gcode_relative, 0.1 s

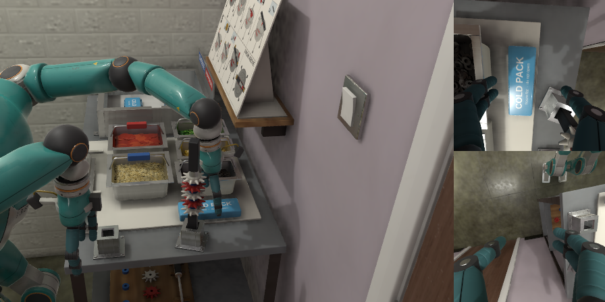R 363 -328 989, 0 0 -100, 0 100 0, 77, tips 0 -47 146, 12 46 147, -12 46 147. L 629 -48 921, 12 2 -99, 14 -99 0, 104, tips 0 61 146, 12 -60 146, -12 -60 147. Base. Camera 571 -1018 1631, 7 86 -51, 100 -5 5

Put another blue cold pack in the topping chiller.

T1 G91 G1 X0.0 Y0.0 Z0.0 A0.0 B0.0 C0.0 S76.5
T2 G91 G1 X-0.5 Y-0.6 Z-11.4 A0.0 B0.0 C0.0 S104.2
